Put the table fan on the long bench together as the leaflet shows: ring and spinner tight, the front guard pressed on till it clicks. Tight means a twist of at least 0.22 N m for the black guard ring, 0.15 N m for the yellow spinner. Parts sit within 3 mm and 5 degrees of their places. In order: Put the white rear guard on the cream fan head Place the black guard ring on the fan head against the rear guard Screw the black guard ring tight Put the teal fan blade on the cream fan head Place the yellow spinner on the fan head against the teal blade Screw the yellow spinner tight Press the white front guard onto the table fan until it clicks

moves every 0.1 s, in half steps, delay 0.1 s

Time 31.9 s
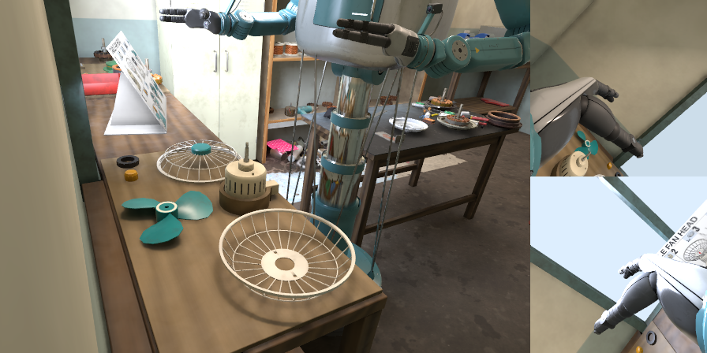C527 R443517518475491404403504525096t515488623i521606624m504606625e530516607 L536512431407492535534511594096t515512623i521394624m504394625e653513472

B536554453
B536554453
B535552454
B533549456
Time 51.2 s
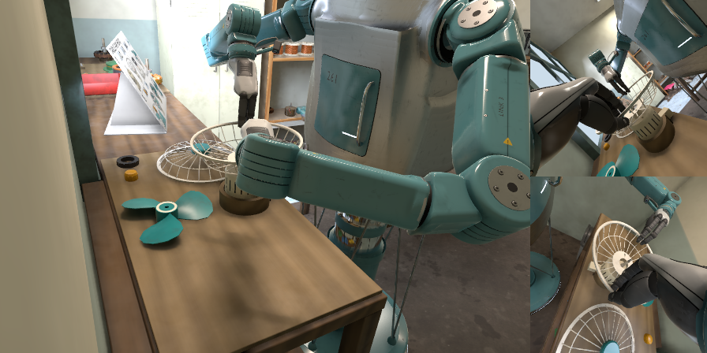C527 R491567454498599515509515402001t515538625i521553625m504555625e465539535 L498568401489579561513561422008t515464624i521442625m504442625e572552349

hold
hold
R502504500499500504500 L500504500501500504500
R502506502500500508500 L502508502500498508500t500499500
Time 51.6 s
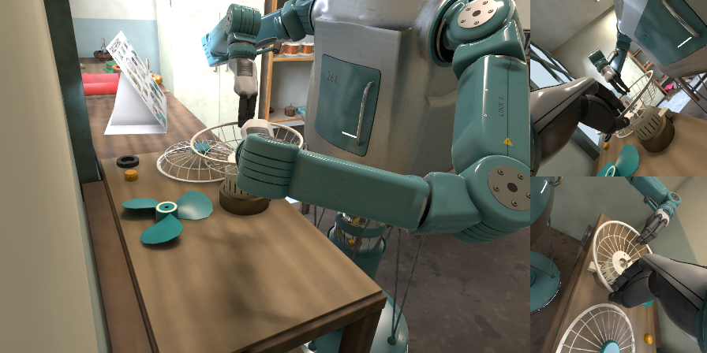C527 R491567454498599515509515402001t515538625i521553625m504555625e465539535 L498568401489579560513561422008t516465624i521442625m504442625e572552349

R502510502500498510500 L503512504500498510500
R500512502500498510500 L503514504500500508500t500499500
R500514502 L500516502
R500514500 L500516500t500499500
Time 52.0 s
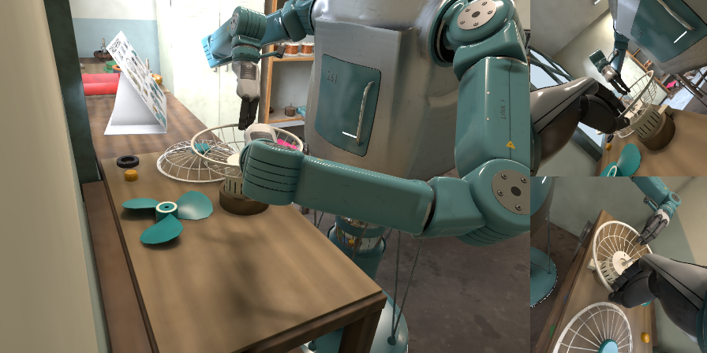C527 R491569454491599514508515402001t515538625i521553625m504555625e466540534 L498570401484578561509562422009t515465624i521442625m504442625e574554350

R500514500 L500514500
R500514500 L500514500
R500512500 L500512500t499499500
R500508500 L500508500
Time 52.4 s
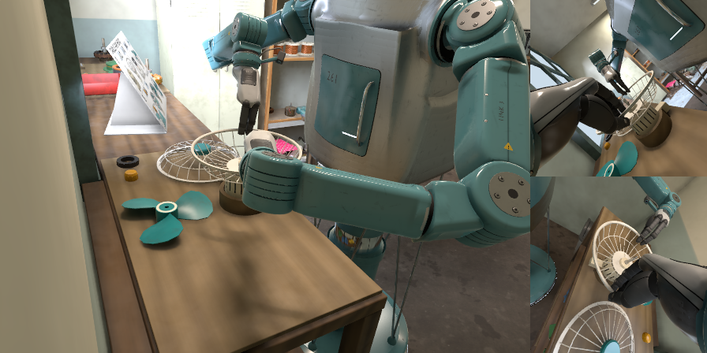C527 R491572455491598515508515402001t515538625i521553625m504555625e467542535 L498574401484578561509562422009t515465624i521442625m504442625e574555350

R500506500 L500506500t499498500
Lt500499500
hold
Lt500501500
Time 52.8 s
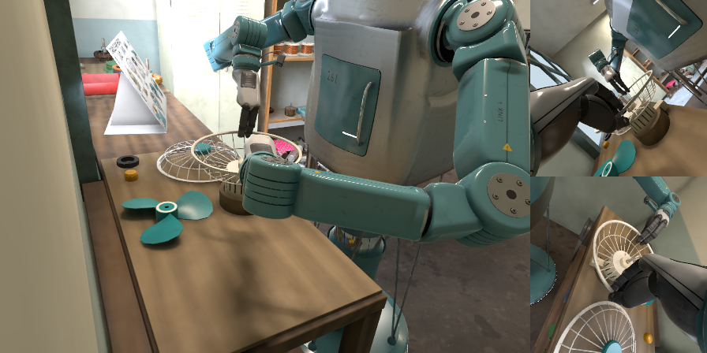C527 R491573455491598514508515402001t515538625i521553625m504555625e467542536 L498575401484578560509562422007t515464625i521442625m504442625e574555351

L500500500
hold
Rt500509497i500492497 Lt500503500i500497500m500497500
Rt500503499i500497499m500499499 Lt501508500i500492500m500492500
Rt500499500i500501500m500501500 Lt501509500i500491500m500491500
R500502500t500499500i499502500m500502500
Rt500499500i500502500m500503500 Lt500504500
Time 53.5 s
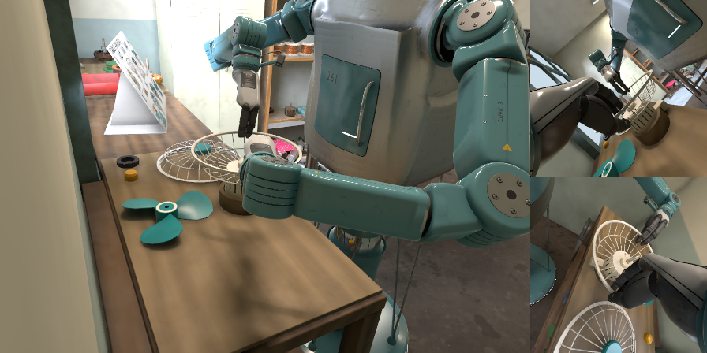C527 R491573454491598515508515402003t515537625i521554626m504555625e467542536 L498575401484578560509562422021t515471625i521435625m504435625e574555351

Rt500498500i500503500m500503500
Rt500495500i500506500m500505500 Li500499500m500499500
Rt501492500i500509500m500508500
hold
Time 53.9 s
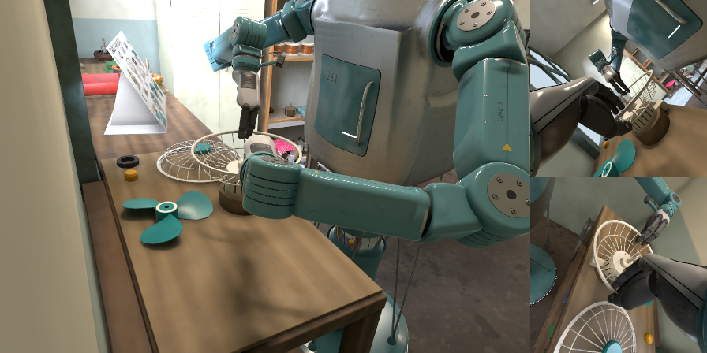C527 R491574455491598515508515402009t514534625i521558625m504559625e467542536 L498575401484578560509562422028t515475625i521432625m504432625e574555351

hold
Rt500499500
hold
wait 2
R499476494t500495500i500505500m500504500 L504480487
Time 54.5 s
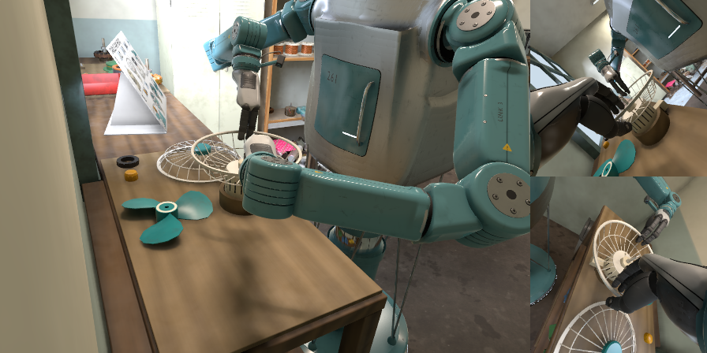C527 R491573455491598515508515402022t515528625i521565625m504566625e467542536 L498575401484578560509562422028t515475625i521432625m504431625e574555351

R498452490t500490500i500511500m500510500 L507460472500498500500
R486434492500502500500t500485500i500515500m500515500 L507450454502488502500
R465434501498506498500t500483500i500517500m500517500 L507450444504478499500
R434464509495508497500i500512500m500512500 L501462443504470499500e548486485
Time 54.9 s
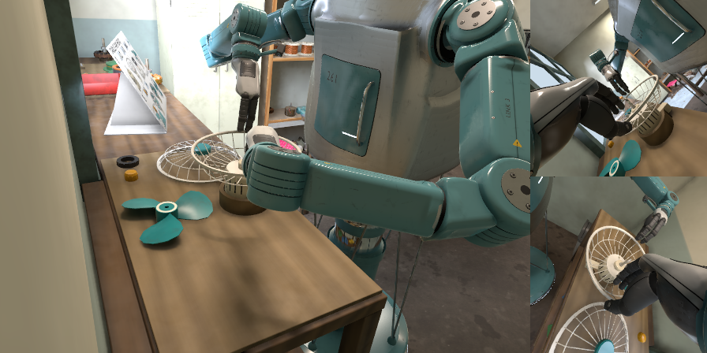C527 R490565453490598514508515401040t515519625i521575626m504575625e464538532 L499568396482578560512563423028t515475625i521432625m504431625e577552348

R405500514495510497500 L496478450506464501500
R391518515495512497500t500497499 L493488454506462501500
R389520515493514497500 L493488454506462499500
R389520515493512497500 L493486454506462499500
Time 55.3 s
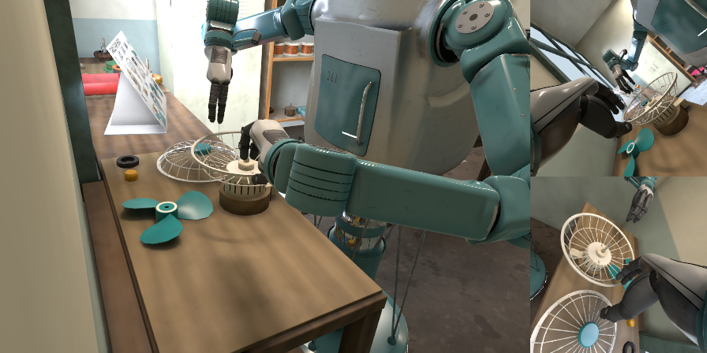C527 R472562456494599512501512401064t515507625i521587626m504587625e466534541 L497562385467576557530565430028t515475625i521432625m504431625e587550345

R389520517494512499500 L494486456506460501500
R389520515494512499500 L493486454506460501500
R391518515494512499500 L494486456506462501500
R391518515494512499500 L492488461504466501500
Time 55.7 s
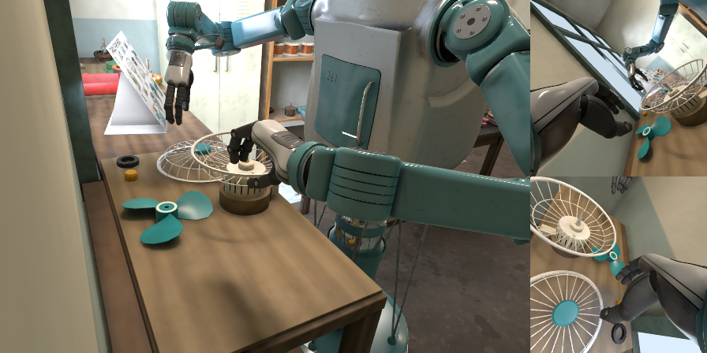C527 R449566459497600507493507401065t515506624i521587626m504587625e468534547 L495559375453573549548568445028t515475625i521432625m504431625e597546343

R391522515494514499500 L494490467504470499500
R393528515494512499500 L495492473504476499500
R401538513494512499500 L496494478502482502500
R425560511496508499500 L498498488500490502500
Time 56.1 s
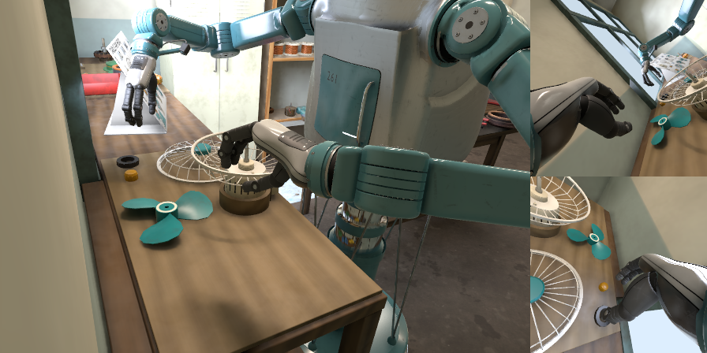C527 R426571463499600503484503401065t515506624i521587626m504587625e467535544 L493557367443572539559569459028t515475625i521432625m504431625e604543343

R450578506498506500500 L499498496500496500500
R476578503
R494564499
R502546500
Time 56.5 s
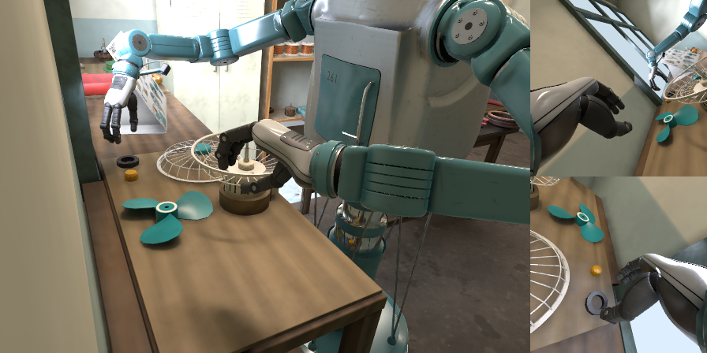C527 R414585465500600500479500402065t515506624i521587626m504587625e467540538 L493556365441572537561570462028t515475625i521432625m504431625e605542343

R502532500
R500518500
R500508498
hold
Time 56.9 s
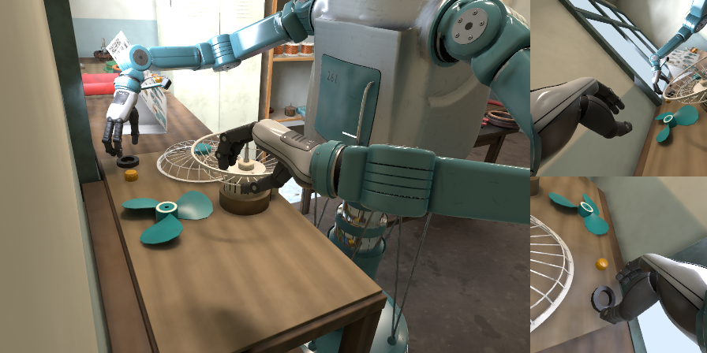C527 R414592465500600501479501402065t515506624i521587626m504587625e468543538 L493556365441572537561570462028t515475625i521432625m504431625e605542343

hold
hold
R500508500e501498504
R500520500e502502502
R500530502e504508497
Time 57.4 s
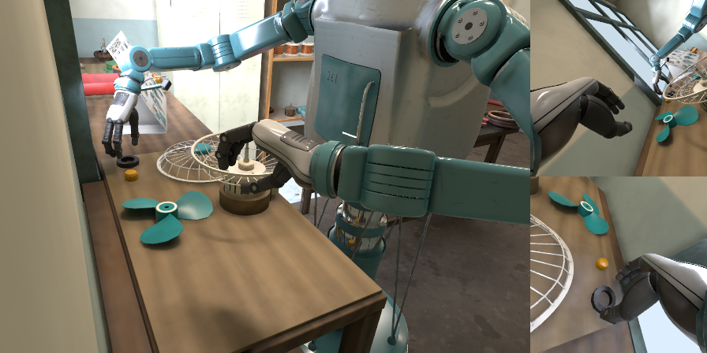C527 R414593465500600501479501402065t515506624i521587626m504587625e468543538 L493556366441572537561570462028t515475625i521432625m504431625e605542343

R500536500
R500532500
R500524500
R500516500
